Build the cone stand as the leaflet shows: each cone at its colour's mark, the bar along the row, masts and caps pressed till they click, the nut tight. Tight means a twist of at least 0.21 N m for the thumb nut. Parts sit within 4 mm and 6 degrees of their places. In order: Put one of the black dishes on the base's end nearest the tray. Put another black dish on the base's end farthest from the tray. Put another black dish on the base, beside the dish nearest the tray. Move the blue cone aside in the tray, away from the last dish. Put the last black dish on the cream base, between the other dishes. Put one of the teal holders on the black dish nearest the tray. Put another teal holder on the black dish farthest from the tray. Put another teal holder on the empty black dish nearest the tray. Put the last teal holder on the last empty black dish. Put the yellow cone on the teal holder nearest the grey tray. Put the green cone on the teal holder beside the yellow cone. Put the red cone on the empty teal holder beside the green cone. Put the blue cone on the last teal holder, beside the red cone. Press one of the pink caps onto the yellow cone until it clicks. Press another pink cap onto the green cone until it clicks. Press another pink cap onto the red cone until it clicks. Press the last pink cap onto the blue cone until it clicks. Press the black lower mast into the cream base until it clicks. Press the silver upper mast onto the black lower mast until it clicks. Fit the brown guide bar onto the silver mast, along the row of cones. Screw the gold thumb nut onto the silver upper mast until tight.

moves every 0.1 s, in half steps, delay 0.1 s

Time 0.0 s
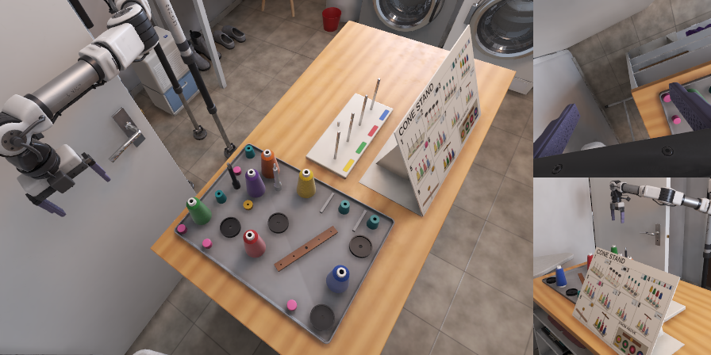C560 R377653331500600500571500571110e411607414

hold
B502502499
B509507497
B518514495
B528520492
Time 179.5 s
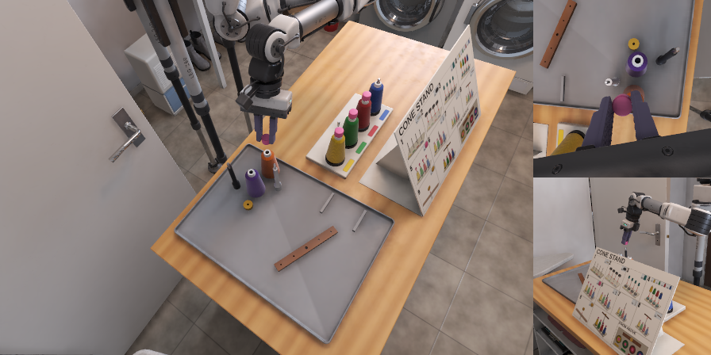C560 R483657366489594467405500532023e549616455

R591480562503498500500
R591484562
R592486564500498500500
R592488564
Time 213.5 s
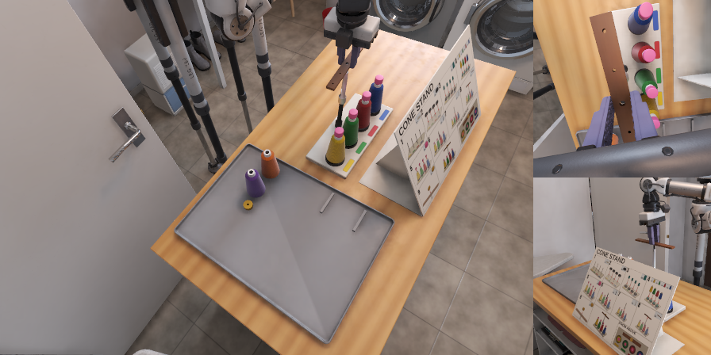C560 R537640410505600508584500446021e539599494

R500518500
R500516500499500498510
R500510500499500498509
R500506500
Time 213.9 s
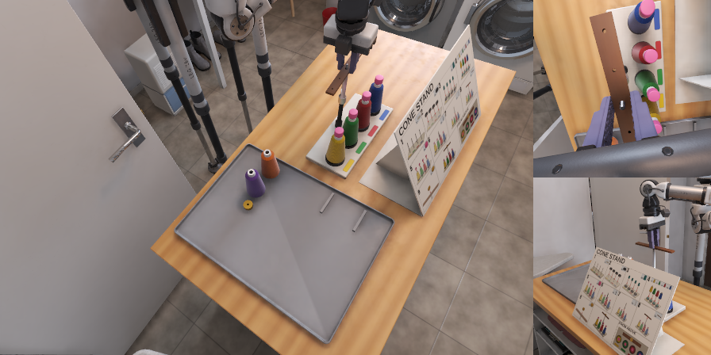C560 R537645410505600508584500446021e540601494

hold
hold
hold
hold
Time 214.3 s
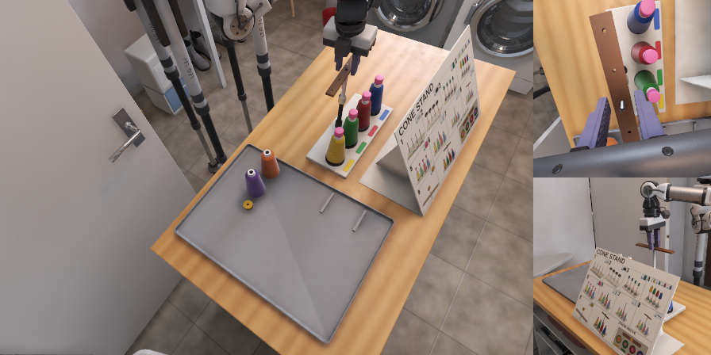C560 R537646410505600507584499446030e540601495

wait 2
R500490500
R500476500
R500456500
R500444500e494482492
R500450500
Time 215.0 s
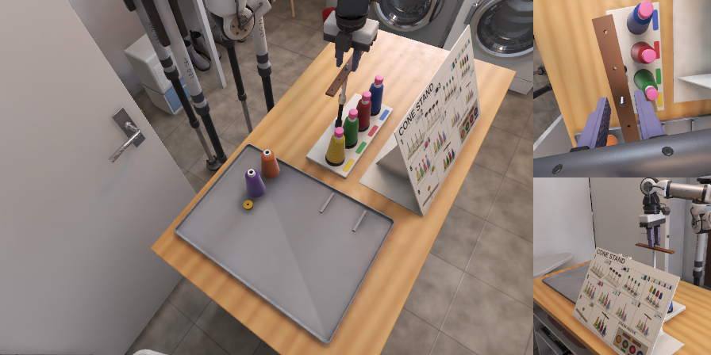C560 R537641410505600507584499446030e539599494

R500466500
R500484500
R500494500
hold
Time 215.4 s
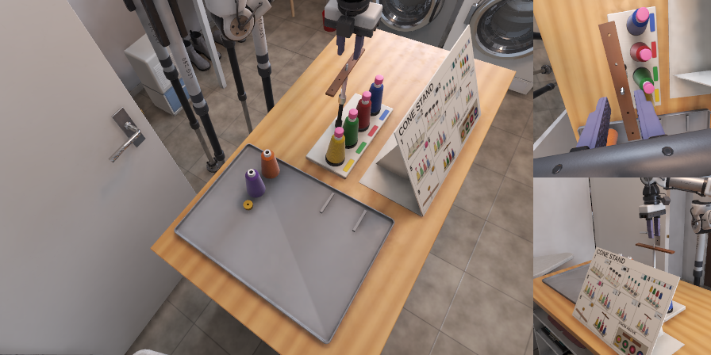C560 R537633410506600507584499446030e538596493

hold
B499499500
B492496496
B480490490
B466483483
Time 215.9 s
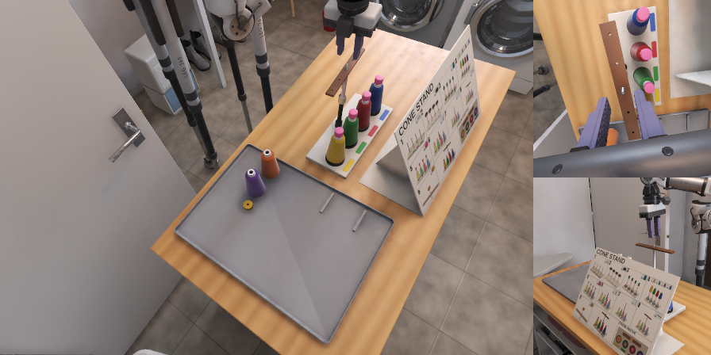C560 R536634409505600507584499446030e537596493

R493496504500500500500 B455477478
B448474474
B448474474
B453476476
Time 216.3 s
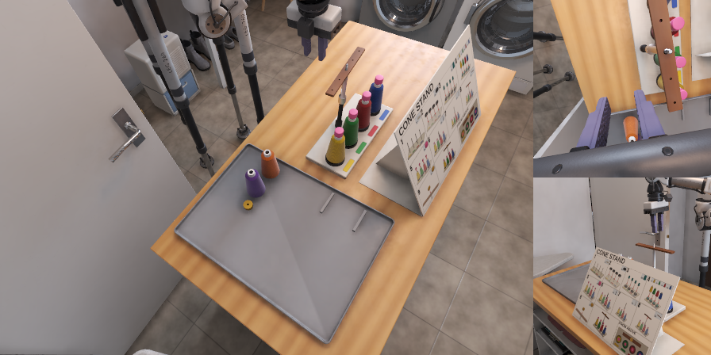C560 R512633412505600507581500441030e519596495

B462480481
B474487487
hold
hold
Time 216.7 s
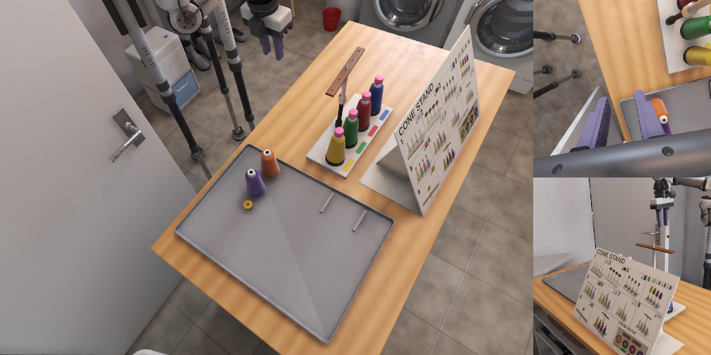C560 R489633415506600507577499437030e501596498

hold
hold
hold
hold
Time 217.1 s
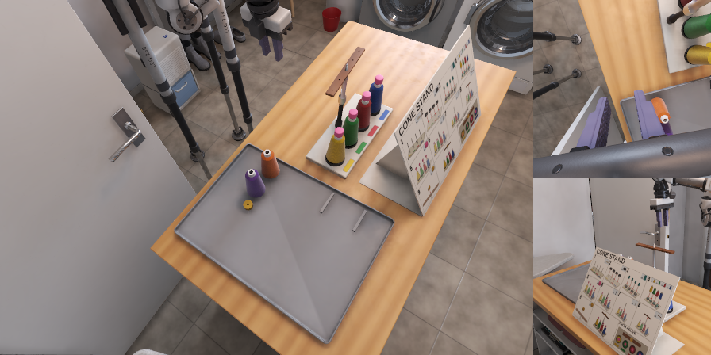C560 R490634415506600507577500437030e501596498

hold
hold
hold
R497504490
